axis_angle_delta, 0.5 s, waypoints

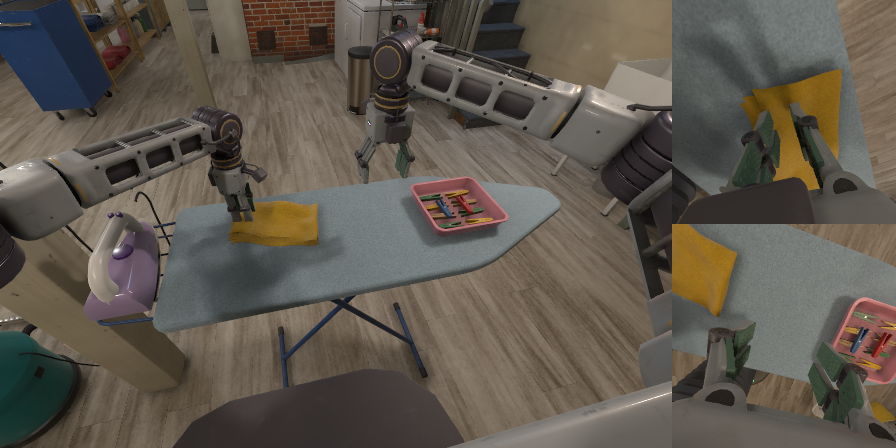R 620 -242 1064, -1 0 -100, 0 -100 0, 80. L 698 94 937, 1 0 -100, 99 -16 1, 25. Camera 108 -19 1445, 69 -15 -71, -22 -98 0

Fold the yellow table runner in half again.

right position: -0.1 0.0 0.0; rotation: 0.92 0.15 0.35 0.4; gripper: 7.9
left position: 0.5 0.5 -3.2; rotation: 0.06 0.20 0.98 0.7
